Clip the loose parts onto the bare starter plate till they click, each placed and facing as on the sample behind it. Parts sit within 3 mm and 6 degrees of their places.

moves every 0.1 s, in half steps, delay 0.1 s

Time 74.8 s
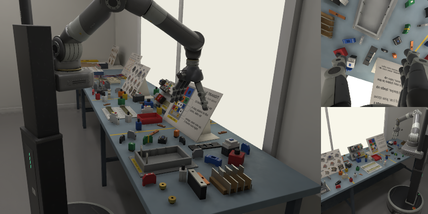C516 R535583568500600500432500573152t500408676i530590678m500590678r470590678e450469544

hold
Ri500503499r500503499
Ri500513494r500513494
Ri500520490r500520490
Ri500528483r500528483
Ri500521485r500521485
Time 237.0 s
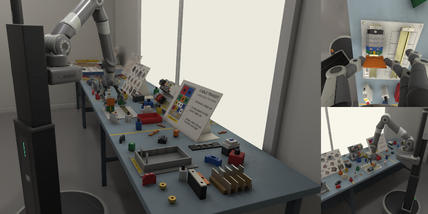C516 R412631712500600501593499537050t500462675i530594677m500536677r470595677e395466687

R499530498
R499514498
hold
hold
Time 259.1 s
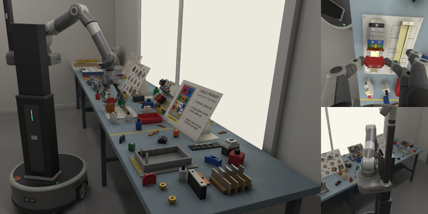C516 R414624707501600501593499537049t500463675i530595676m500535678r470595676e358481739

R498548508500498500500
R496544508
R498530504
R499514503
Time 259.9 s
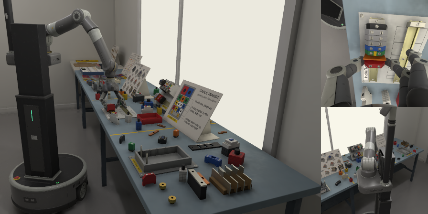C516 R413635709500600501593499538049t500463675i530595676m500535678r470595676e361487738

R498506501
R497514502502502499500
R498514504
R498512501
R498510501
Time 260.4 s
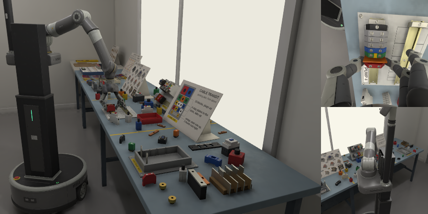C516 R413637710501600501593499537049t500463675i530595676m500535678r470595676e361489737

R498512501
R500516500
R498522501
R499526503500500500500
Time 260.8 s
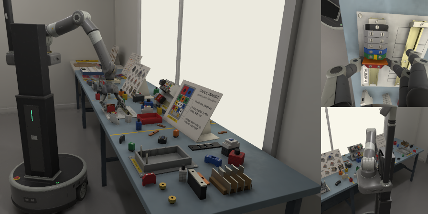C516 R413639710501600501593498537049t500463675i530595676m500535677r470595676e362490737

R498528501t500526492
R498528501t500527492m500460485
Rt500528492m500459485
Rt500529491m500457483
Rm500456483
R498526501
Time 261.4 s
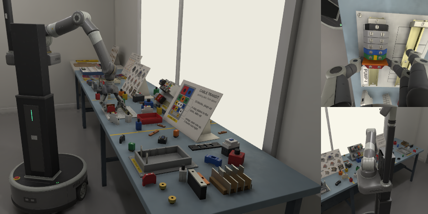C516 R413639710501600501593498537049t500463675i530595676m500535677r470595676e362490737

R498516501
R498506501
R498500501
R498494501
R498494501
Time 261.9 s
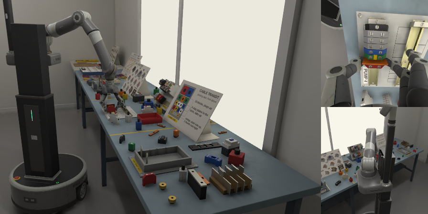C516 R413639710501600501593498537049t500463675i530595676m500535677r470595676e361489737

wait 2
R498498501t500515497m500477494
Rt500499500m500499500
R498500501t500498500m500501500
Rt500498500m500502500
Rt500497500m500502500
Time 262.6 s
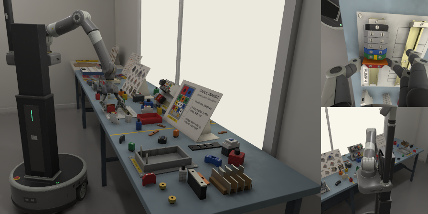C516 R413639710501600501593498537054t500461675i530595676m500538678r470595676e361489737

Rt500493500i500509496m500507500r500508496
Rt500492500i500517491m500508500r500517491
Rt500494500i500518489m500505500r500517490
Ri500515490r500516489
